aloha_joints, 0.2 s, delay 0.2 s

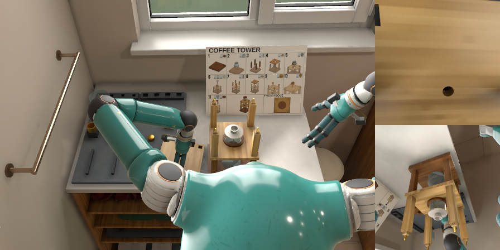R joints 61 86 -22 131 -61 76 79, 327 -172 1133, 14 53 -84, -97 24 0, 126, tips 0 -75 146, 12 74 147, -12 74 147. L joints 85 66 -99 116 -105 68 68, 390 260 827, 5 15 -99, 100 -7 4, 126, tips 0 85 139, 12 -81 140, -12 -81 141. Torso joints 485. Base. Camera -471 96 1971, 67 10 -74, 11 -99 -4
[1.484, 1.152, -1.733, 2.023, -1.836, 1.190, 1.191, 1.00, 0.000, 0.085, 0.139, 0.012, -0.081, 0.140, -0.012, -0.081, 0.141, 1.064, 1.505, -0.378, 2.281, -1.067, 1.325, 1.371, 1.00, 0.000, -0.075, 0.146, 0.012, 0.074, 0.147, -0.012, 0.074, 0.147, 0.485, 0.000, 0.000, 0.000]

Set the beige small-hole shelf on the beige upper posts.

[1.474, 1.134, -1.738, 1.984, -1.811, 1.189, 1.166, 0.99, 0.000, 0.051, 0.152, 0.012, -0.056, 0.151, -0.012, -0.057, 0.151, 1.076, 1.500, -0.380, 2.278, -1.070, 1.331, 1.376, 1.00, 0.000, -0.075, 0.146, 0.012, 0.074, 0.147, -0.012, 0.074, 0.147, 0.484, 0.000, 0.000, 0.000]
